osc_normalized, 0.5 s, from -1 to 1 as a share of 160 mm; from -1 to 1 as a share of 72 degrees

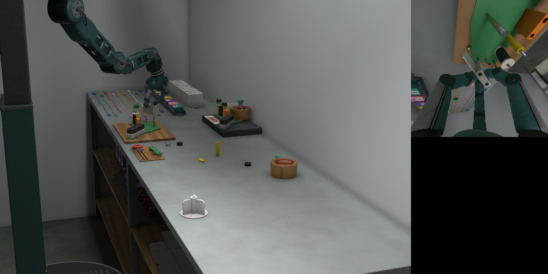R 466 414 907, -26 31 -91, -93 16 32, 12, tips 0 -11 151, 17 10 154, -10 6 151. Base. Camera -117 -2298 1526, 29 92 -27, 95 -30 0

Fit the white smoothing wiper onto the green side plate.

[-0.144, 0.116, 0.022, -0.175, -0.200, 0.450, 1.00, 0.000, 0.000, 0.000, 0.000, 0.000, 0.000, 0.000, 0.000, 0.000, 0.000, 0.000, 0.000]
